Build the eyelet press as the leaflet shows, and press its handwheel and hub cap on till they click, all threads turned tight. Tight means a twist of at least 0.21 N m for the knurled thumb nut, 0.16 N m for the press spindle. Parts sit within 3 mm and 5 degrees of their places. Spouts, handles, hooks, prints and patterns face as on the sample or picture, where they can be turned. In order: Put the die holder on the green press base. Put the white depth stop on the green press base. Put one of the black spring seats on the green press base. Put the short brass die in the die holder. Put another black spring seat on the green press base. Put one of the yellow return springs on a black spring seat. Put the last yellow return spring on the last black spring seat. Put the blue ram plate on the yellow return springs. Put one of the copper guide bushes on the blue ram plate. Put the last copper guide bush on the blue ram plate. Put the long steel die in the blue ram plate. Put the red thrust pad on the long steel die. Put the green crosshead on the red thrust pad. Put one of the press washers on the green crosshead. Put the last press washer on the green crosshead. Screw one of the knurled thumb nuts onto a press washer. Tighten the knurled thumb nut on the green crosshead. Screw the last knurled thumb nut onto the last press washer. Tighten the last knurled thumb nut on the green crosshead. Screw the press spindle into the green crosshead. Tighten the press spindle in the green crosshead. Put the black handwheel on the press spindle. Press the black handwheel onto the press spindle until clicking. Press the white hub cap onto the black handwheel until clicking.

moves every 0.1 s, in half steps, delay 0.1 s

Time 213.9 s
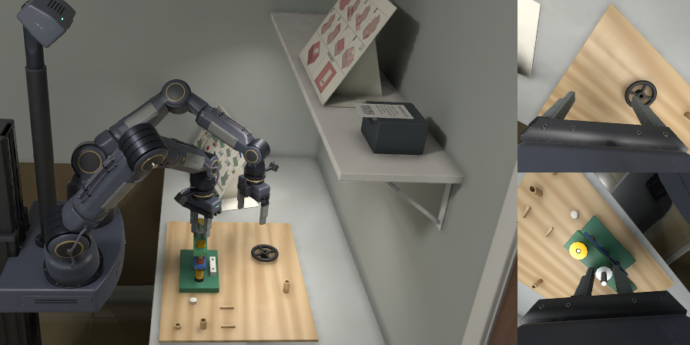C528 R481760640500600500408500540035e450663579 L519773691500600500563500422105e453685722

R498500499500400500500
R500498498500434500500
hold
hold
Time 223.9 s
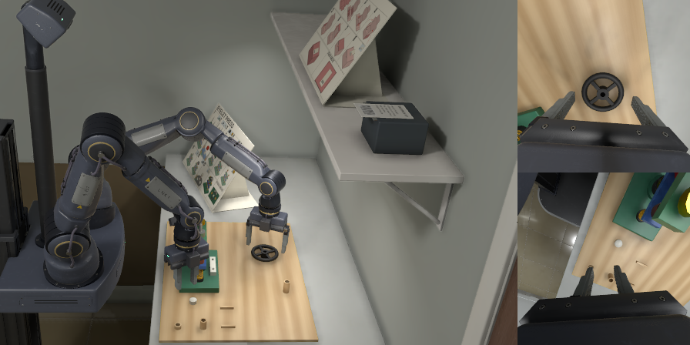C528 R476771592500600500582500557037e429653570 L532787667500600500595500470105e467699700

hold
hold
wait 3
R499498502
hold
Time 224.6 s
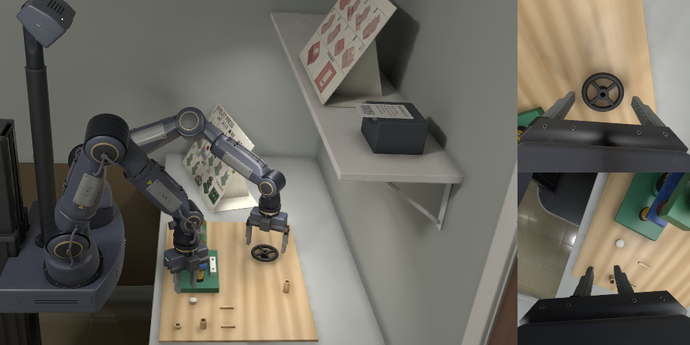C528 R475773592500600500582500557037e431654570 L532787667500600500595500470105e467699700

hold
hold
L496508501
L494518501
L494526501
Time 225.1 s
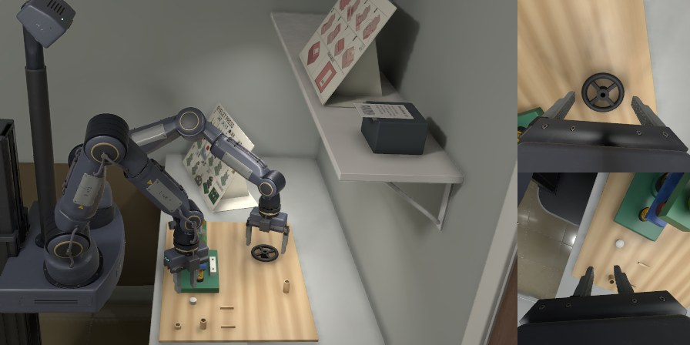C528 R476773592500600500582500557037e431654570 L532788667500600500595500470105e467699701

L496528501500500500460
L498520500500500500460
L500508500500500500460
L498500500500500500460
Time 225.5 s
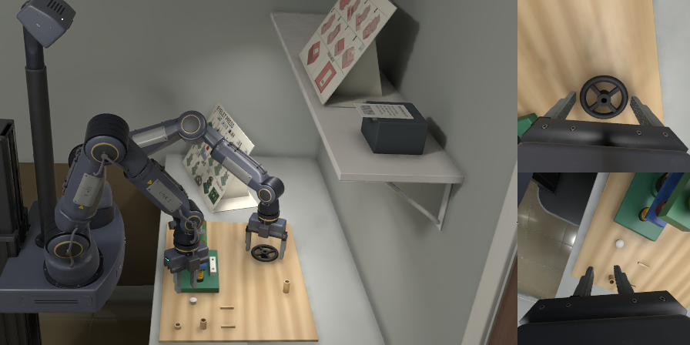C528 R476773592500600500582500557037e431654570 L532793667500600500595500470094e468701700

L498500500500500500460
L498500500500500500490
L498500500500500500490
L498500500500500500490
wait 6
L498492500
L498478500
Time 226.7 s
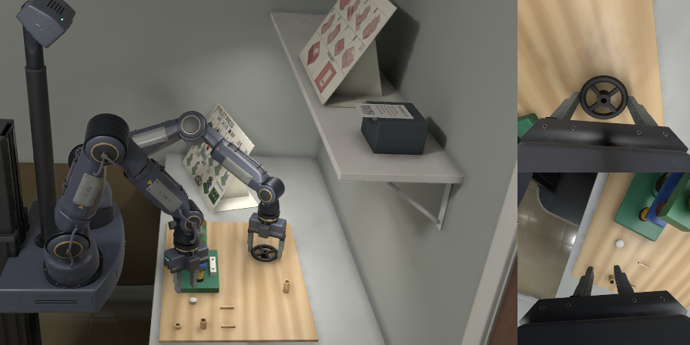C528 R476773592500600500582500557037e431654570 L532793667500600500595500470088e468702700

L496452499500506500500e492482508
L491426496500510500500
L479408491500512500500
L469402485500512500500
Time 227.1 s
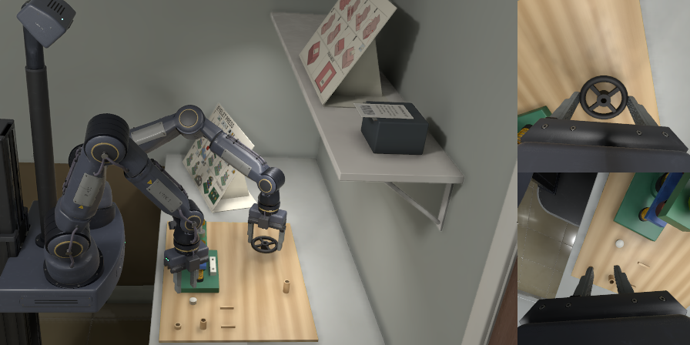C528 R476773592500600500582500557037e431654570 L531782667500600500594500466088e466698702

L457402478500514500500
L447408472500512500500
L438418468500512500500
L431424464500512500500
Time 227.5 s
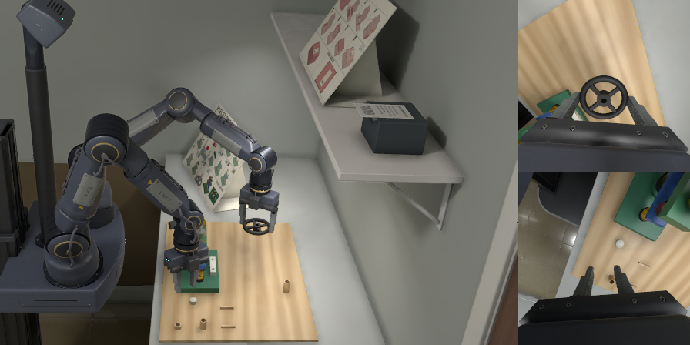C528 R476773592500600500582500557037e431654570 L522763662500600500591500457088e459684703

L426432461500512502500
L421438458500512502500
L417446457500514500500
L413454456500514500500
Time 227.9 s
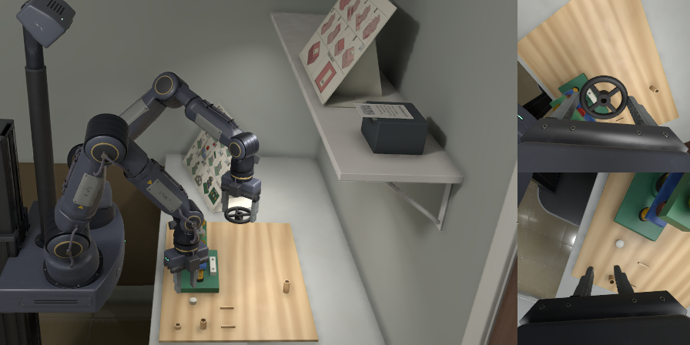C528 R476773592500600500582500557037e431654570 L507750654500600500586500450088e450673703

L410462453500512500500
L412472452500512502500
L419486459499512502500
L433500465498512500500e487490499
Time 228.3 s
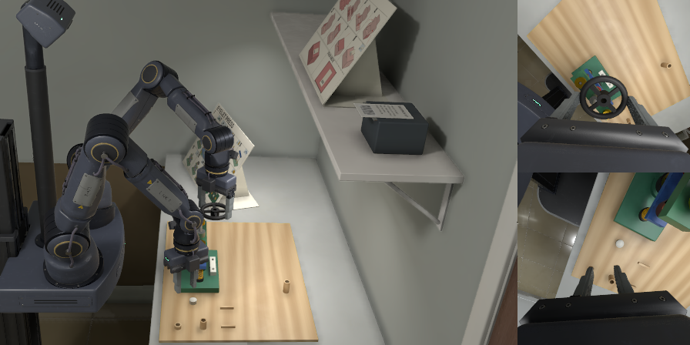C528 R475773592500600500582500557037e431654570 L489743644500600501581500442088e441665703

L455514478500510500500
L477520489500510500500
L491516496
hold
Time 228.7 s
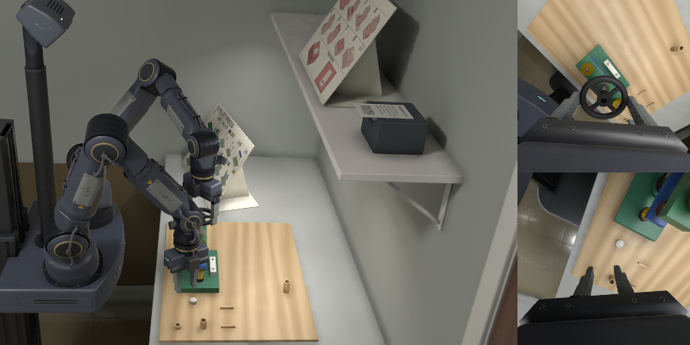C528 R476773592500600500582500557037e431654570 L481746640500600500577500436088e440663702

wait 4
L499498502
hold
hold
hold
L499504502
L499508502
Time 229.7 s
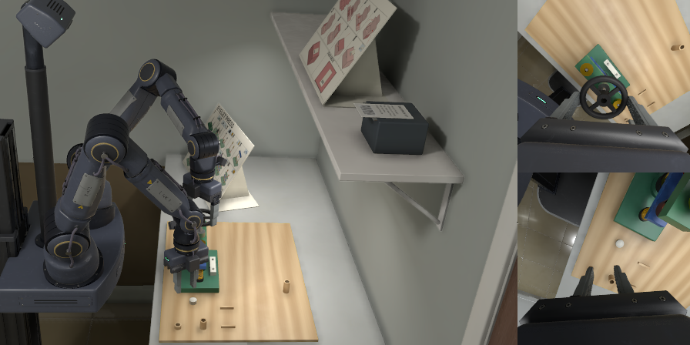C528 R476773592500600500582500557037e431654570 L481746640500600500577500436088e440663703

L499512502
L498514500
L498522500
L498528500
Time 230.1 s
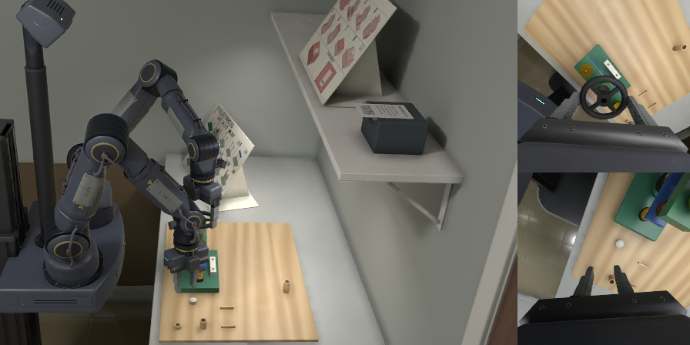C528 R476773592500600500582500557037e431654570 L481749640500600500577500436088e441664702

L498528500
L498520500
L499510502
hold
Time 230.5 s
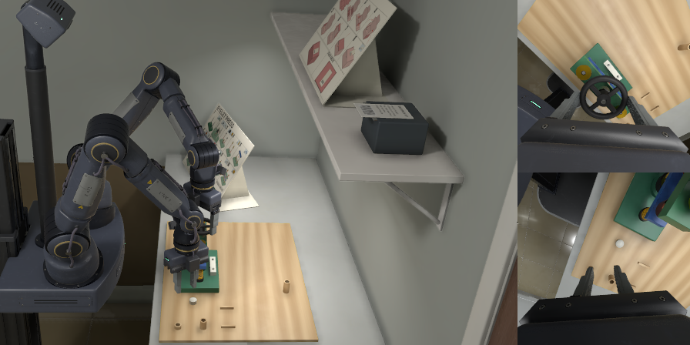C528 R476773592500600500582500557037e431654570 L481754640500600500577500436088e443666702

hold
L498504500
L498508500
L498512500
L499516502
L499520502
L499524502
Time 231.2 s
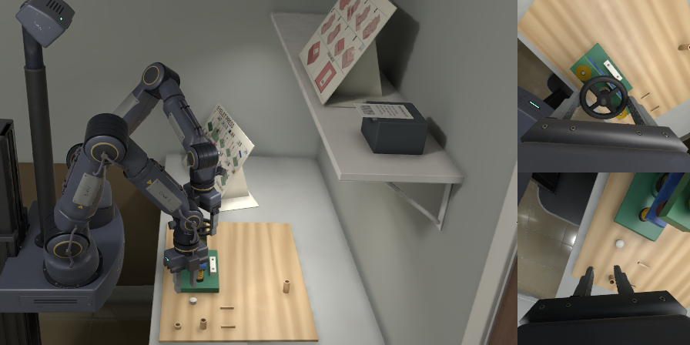C528 R475773592500600500582500557037e431654570 L481755640500600500577500436088e443666702

L499528502
L499532502
hold
L499532502
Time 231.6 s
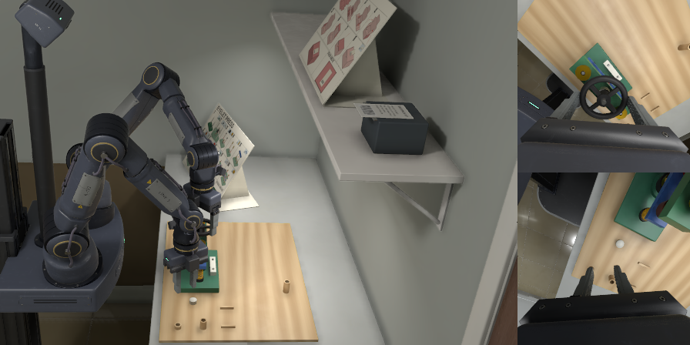C528 R475773592500600500582500557037e431654570 L481755640501600500577499436088e443666702

hold
hold
L497522503
L497512503
L497504503
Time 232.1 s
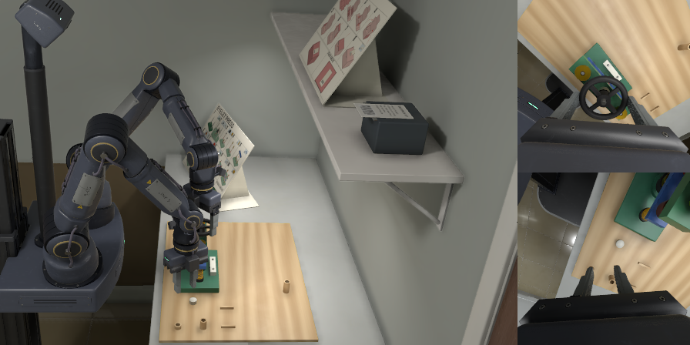C528 R475773592500600500582500557037e431654570 L481755640501600500577499436088e443666702

L497498503
L497496503
hold
hold
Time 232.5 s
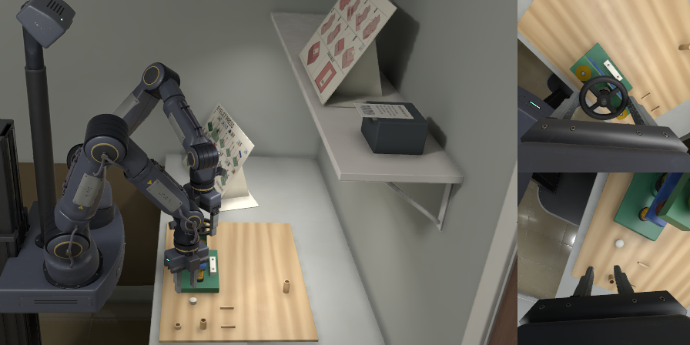C528 R476773592500600500582500557037e431654570 L481755640500600500577500436088e443666702

hold
L498500500
L498502500500498500510
L498502500500498500509
L498500500500500500500
hold
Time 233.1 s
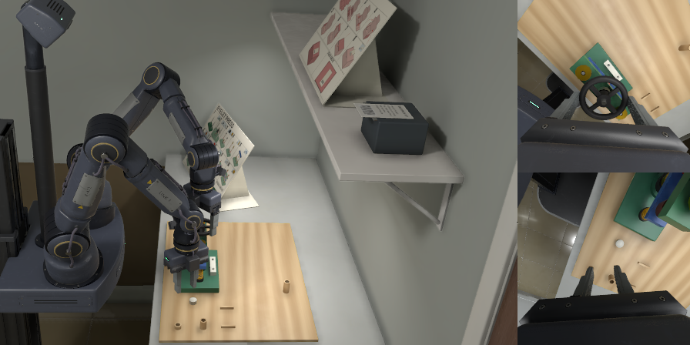C528 R476773592500600500582500557037e431654570 L481755640500600500577500437095e443666702

L498496500
L498482500
L498468500
L498472500
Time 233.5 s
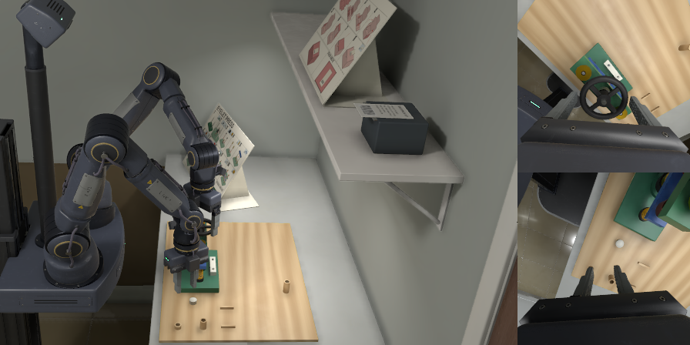C528 R476773592500600500582500557037e431654570 L481754640500600500577500436097e443665702

hold
L498498500
L498500500500500500460
L498500500500500500460
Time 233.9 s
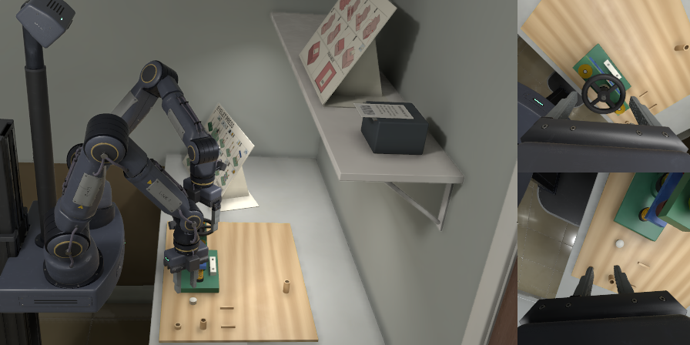C528 R476773592500600500582500557037e431654570 L481750640500600500577500436097e441664702

L498500500500500500460
L498498500500500500460
L498498500500500500460
L498498500500500500460
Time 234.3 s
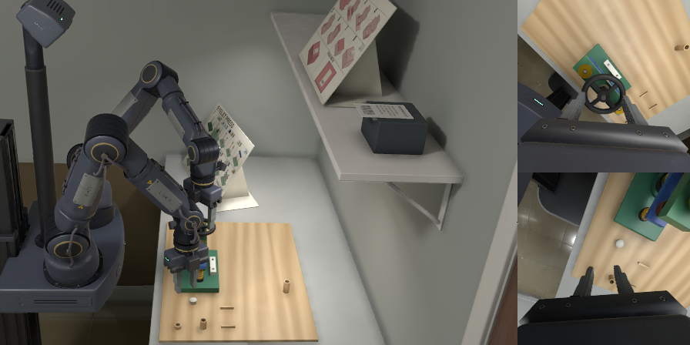C528 R476773592500600500582500557037e431654570 L481750640500600500577500436057e441664702

L496500501500500500460
L496500501500500500465
hold
hold
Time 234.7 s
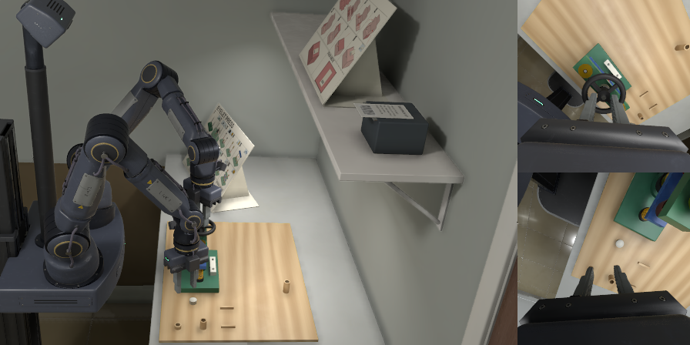C528 R476773592500600500582500557037e431654570 L481750640500600500577500436018e441664702

hold
L499506502
L499512502
L498516500
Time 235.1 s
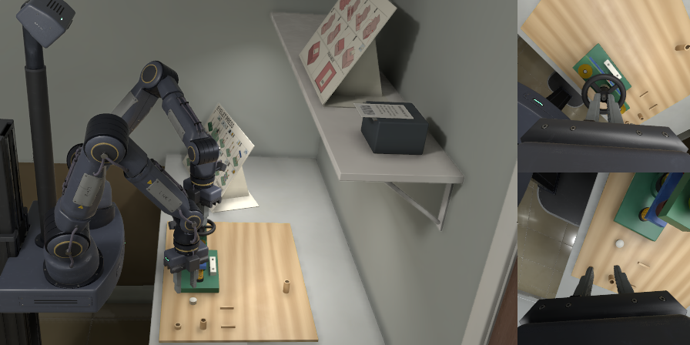C528 R476773592500600500582500557037e431654570 L481751640500600500577500436012e441665702

L498514500
L498510500
hold
hold
L498516500
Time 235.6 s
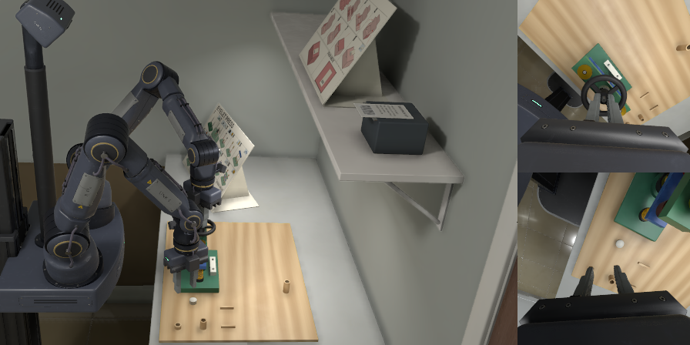C528 R475773592500600500582500557037e431654570 L481752640500600500577500436012e442665702

L498520500
L498526500
L498532500
L498536500
L498540500
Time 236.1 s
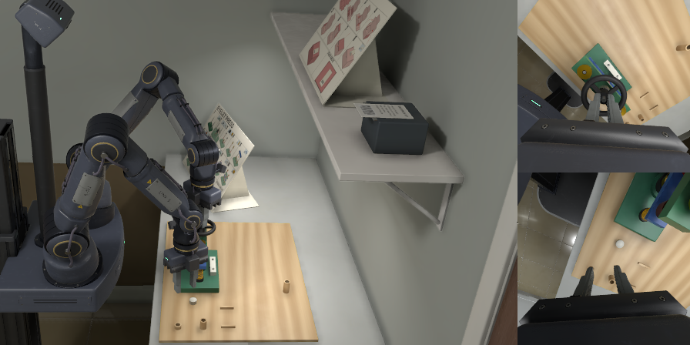C528 R475773592500600500582500557037e431654570 L481752640500600500577500436012e442665702

L498540500
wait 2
L498526500
L498512500
L498498500
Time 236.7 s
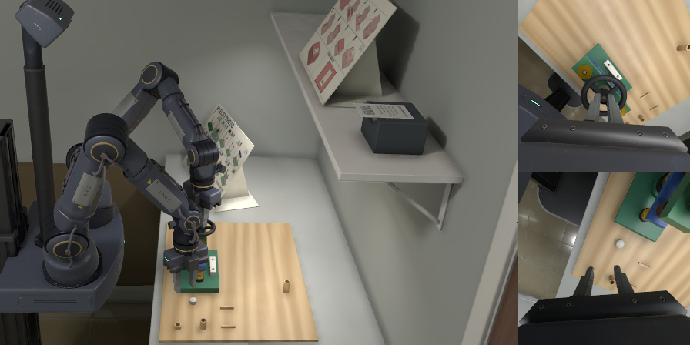C528 R475773592500600500582500557037e431654570 L481752640500600500577500436012e442665702

L498486500
L498482500
hold
hold
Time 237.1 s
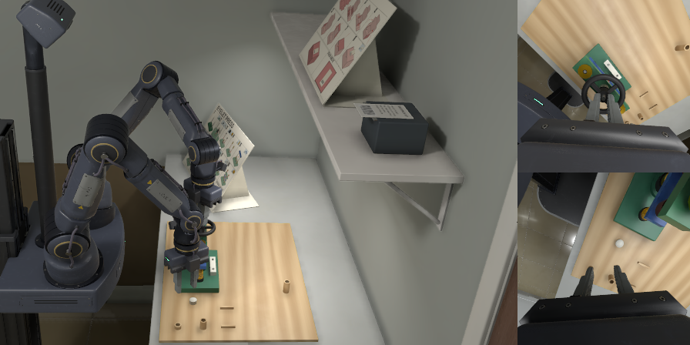C528 R476773592500600500582500557037e431654570 L481750640500600500577500436012e441665702

L498500500
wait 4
L498502500
hold
hold
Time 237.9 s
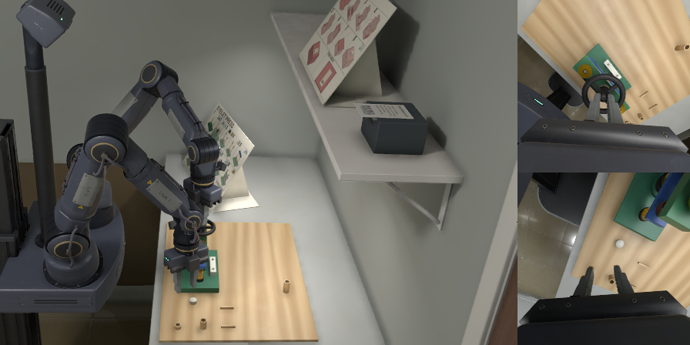C528 R476773592500600500582500557037e431654570 L481751640500600500577500436012e441664702

hold
L496498501500500500540
L498498500500500500540
L498498500500500500540
L498500500500500500540
L498500500500500498540
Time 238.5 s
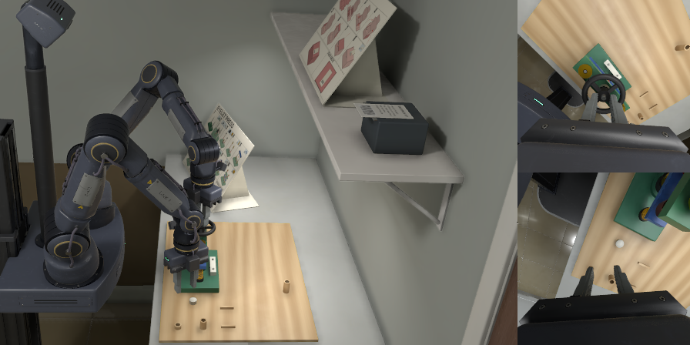C528 R476773592500600500582500557037e431654570 L481751640500600500577500436029e441664702

L498500500500500498540
L498498500500500500540
L498498500500500500540
L498498500500500500528
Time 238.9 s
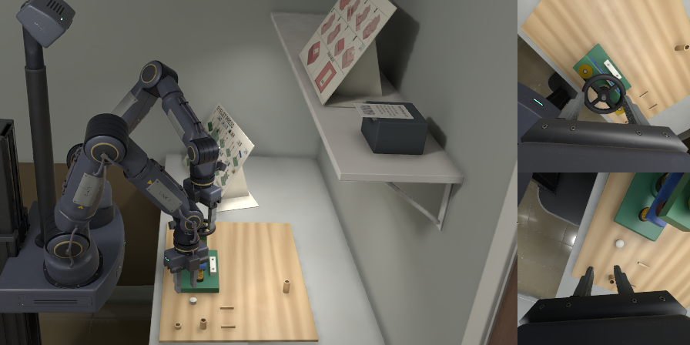C528 R476773592500600500582500557037e431654570 L481751640500600500577500436078e441664702

hold
hold
hold
L498508500
L498522500
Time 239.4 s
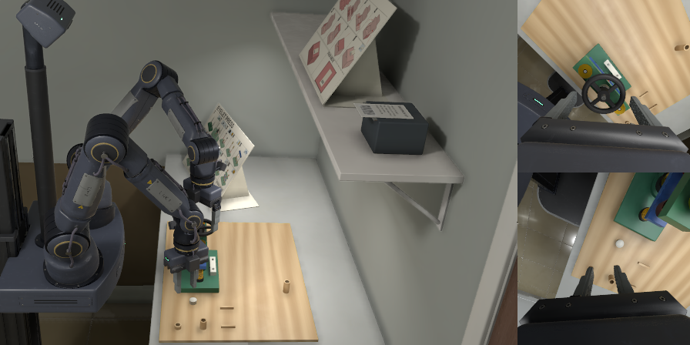C528 R476773592500600500582500557037e431654570 L481751640500600500577500436098e441664702

L498526500500500500460
L499518502500500500460
L499506502500500500460
L496500501500500500460
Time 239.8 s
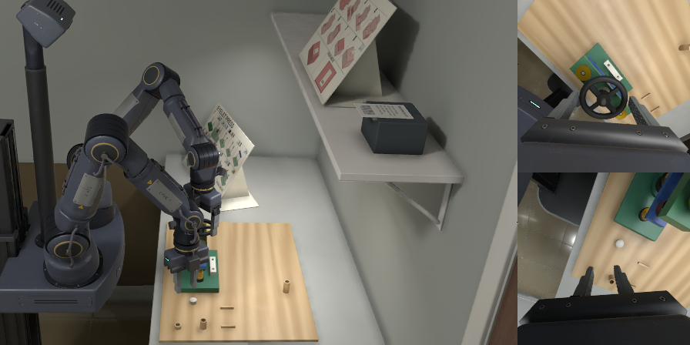C528 R476773592500600500582500557037e431654570 L481755640500600500577500436089e443665701

L498500500500500500490
L498500500500500500490
L498500500500500500490
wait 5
L498498500
L498496500
hold
hold
L496496501500500498510
L498496500500500500509
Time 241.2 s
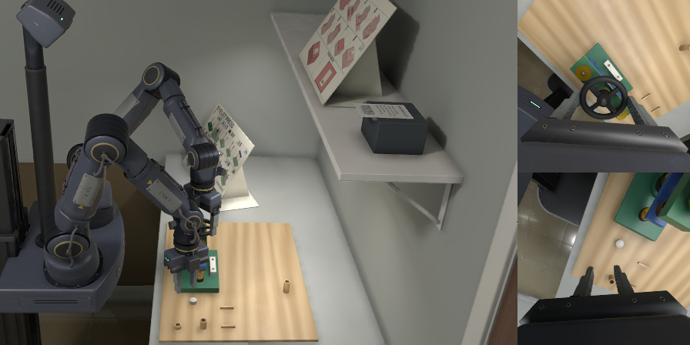C528 R476773592500600500582500557037e431654570 L481755640500600500577500436088e443665701

L498496500500500500500
hold
R500496506 L496492501
R504494516 L498480500
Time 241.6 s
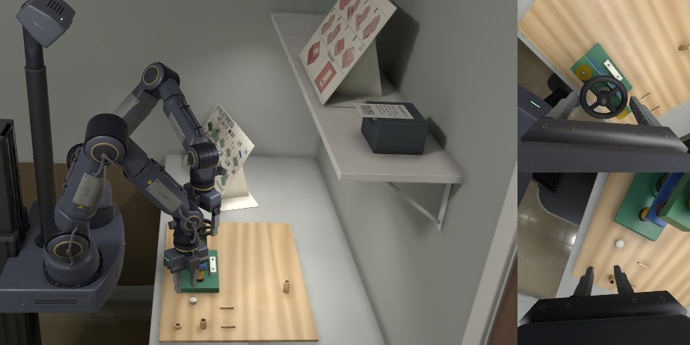C528 R475773592500600500582500557037e431654570 L481754640500600500577500436097e443665701

R510504531 L499468511500496500500
R516528547 L501464527500486500500
R518552555 L501472553500478500483
R515564550 L505482583500476500500
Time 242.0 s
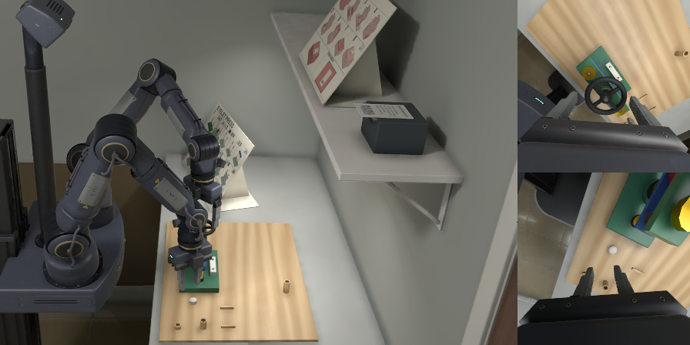C528 R478776599500600500582500557037e435655573 L481748643500600500581500441090e440663703

R509560537 L504494604500476500500
R505548519 L506502612500476500500
R501530506 L504512613500476500500
R498514500 L506518612500476500500
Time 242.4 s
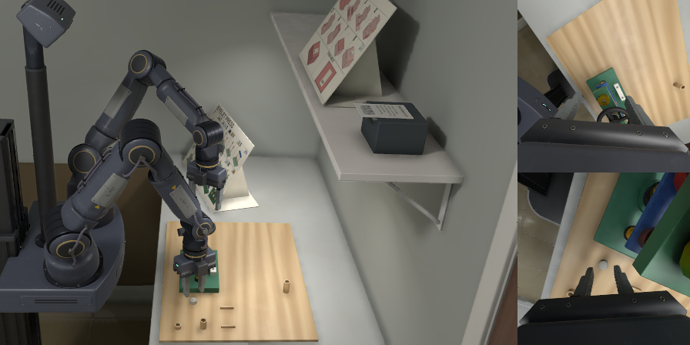C528 R480788605500600500582500557037e447661582 L483748664500600500590500456080e431660713

R498502500 L504526606500476500500
L505532592502476500500
L503536569502478500500
L501536543500480500500
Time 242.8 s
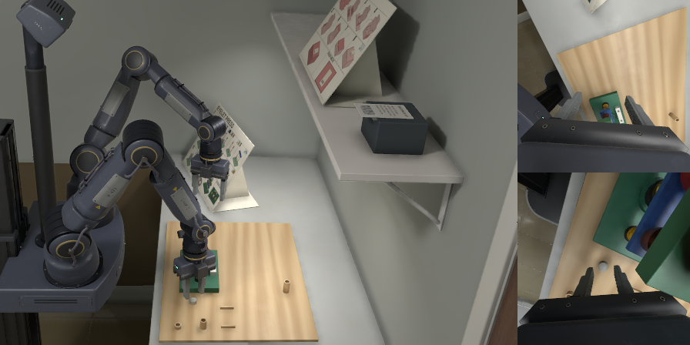C528 R480789606500600500582500557037e449662583 L484754685500600500596500472080e424659720

L498526517500486500500
hold
hold
L500498498
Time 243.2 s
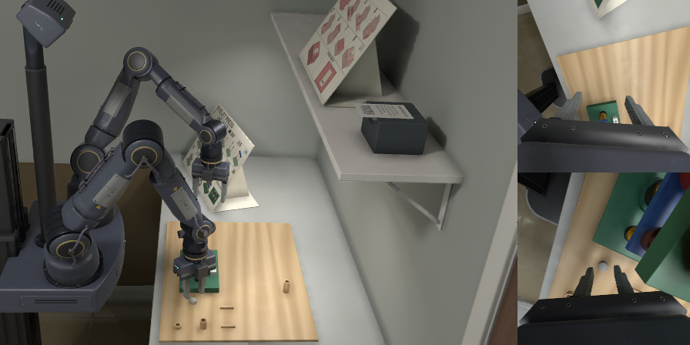C528 R480789606500600500582500557037e449662583 L484758689500600500598500480080e425660722

hold
R498504499
R498512499
R496520499
R498528499
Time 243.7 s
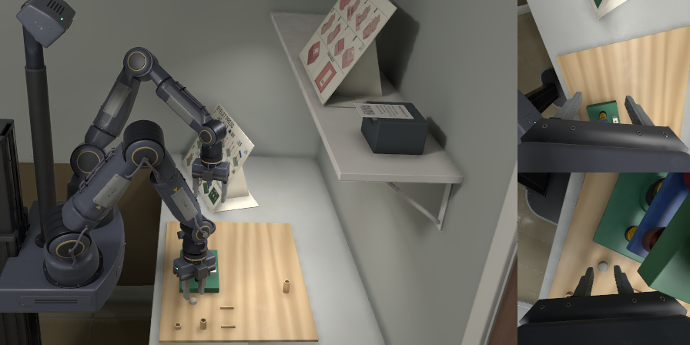C528 R480790605500600500582500557037e450662583 L485758689500600500598500479080e425660722

R498524499500500500463
R498516499
hold
hold
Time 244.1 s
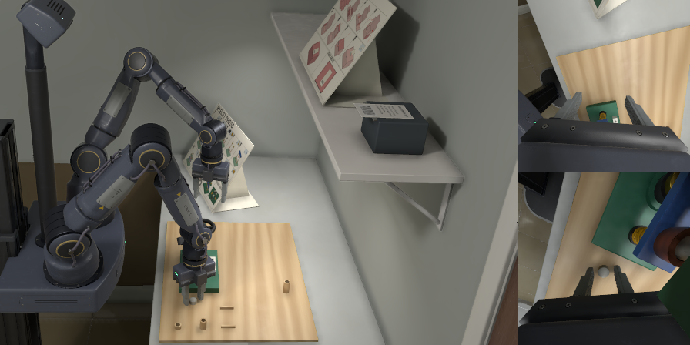C528 R480795605500600500582500557037e453665586 L485758688500600500598500479080e425660722

hold
hold
hold
hold
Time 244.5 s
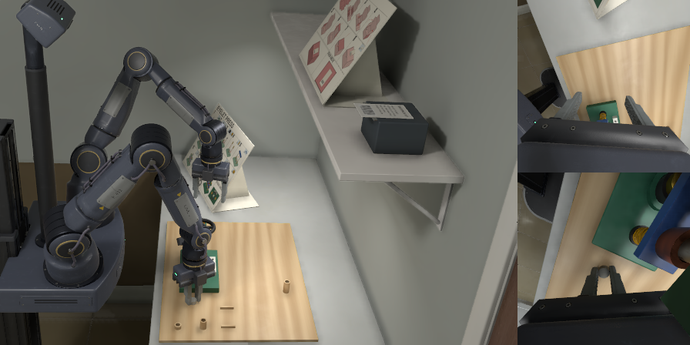C528 R480795605500600500582500557020e453665586 L485758688500600500598500479080e425660722

hold
R500482500e491494488
R500464500e476482479
R498442499e460472471
R496426499
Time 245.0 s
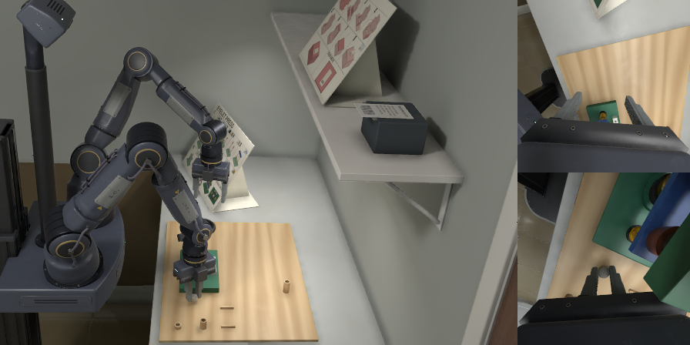C528 R480790605500600500582500557020e451663584 L485758688500600500598500479080e425660722

R498414500
R499408502500498500500
R499404511498494500500
R500400523500490500500
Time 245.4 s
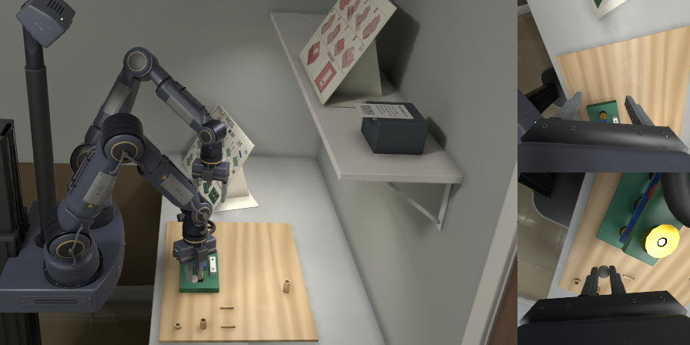C528 R480772606500600500581500558020e438656577 L485758688500600500598500479080e425660722

R500406539500488500500
R502412557500486500500
R502424572498486500500
R500436582500488500500
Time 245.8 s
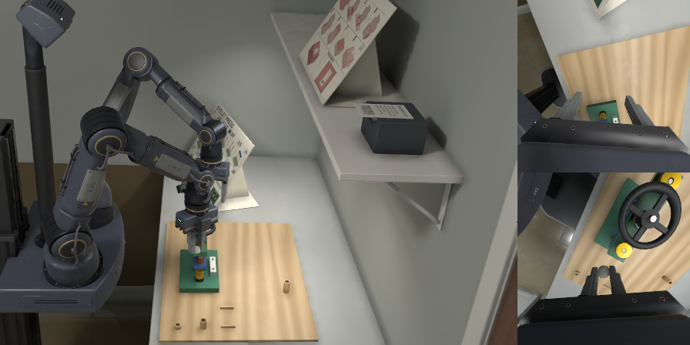C528 R481752617500600500575500566020e428652576 L485758688500600500598500479080e425661722

R500450589500488502500
R500464591500486500500
R500484582500486500500
R500500564502488500500
